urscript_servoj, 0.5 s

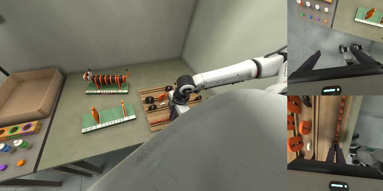R joints 50 88 -83 131 -115 66 162, 269 -360 41, 0 0 -100, -92 39 0, 7. L joints 116 64 -89 118 -68 106 -123, 360 280 343, 0 0 -100, 0 -100 0, 128. Torso joints 372. Base. Head -38 49. Camera 131 -48 587, 51 -40 -76, -61 -79 0
servoj([0.8690, 1.5334, -1.4552, 2.2866, -1.9993, 1.1599, 2.8188]) # right
rq_move(240) # right
servoj([2.0249, 1.1166, -1.5567, 2.0594, -1.1873, 1.8420, -2.1439]) # left
rq_move(0) # left
set_torso([0.372])
set_base([0.000, 0.000, 0.0000])
set_head([-0.6609, 0.8607])

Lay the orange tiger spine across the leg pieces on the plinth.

servoj([0.9141, 1.5623, -1.3997, 2.3293, -1.9217, 1.2316, 2.7862]) # right
rq_move(254) # right
set_base([0.000, 0.000, -0.0004])
